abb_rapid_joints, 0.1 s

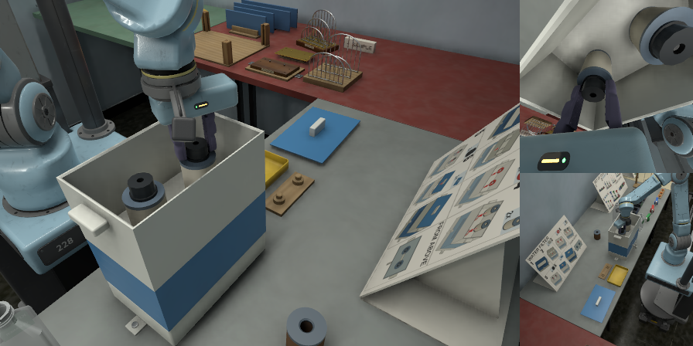R joints 50 25 80 122 -48 67 -129, 416 88 232, 0 0 -100, -37 -93 0, 33. Torso joints 456. Camera 756 -162 516, -50 60 -63, 78 63 -2
MoveAbsJ [49.7,25.1,80.3,122.2,-48.1,66.9,-129.5], vmax, fine, tool0;
g_MoveTo 32.6;
Set_torso [456.1];

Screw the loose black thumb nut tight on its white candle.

MoveAbsJ [49.3,25.1,80.1,122.1,-48.2,66.9,-129.3], vmax, fine, tool0;
g_MoveTo 25.4;
